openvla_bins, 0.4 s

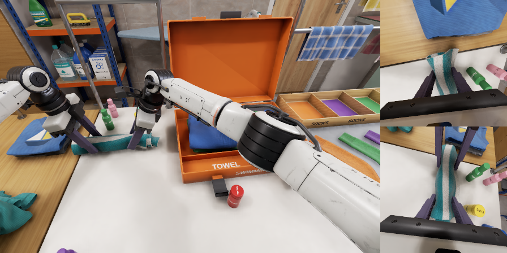R -202 44 613, -47 63 62, -12 -74 66, 52. L -328 56 601, 20 65 74, -11 -73 67, 52. Base. Head -5 42. Camera 1268, 0 -74 -67

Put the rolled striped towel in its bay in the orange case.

128 127 129 131 128 128 82 127 126 129 131 129 128 82 128 128 128 128 128
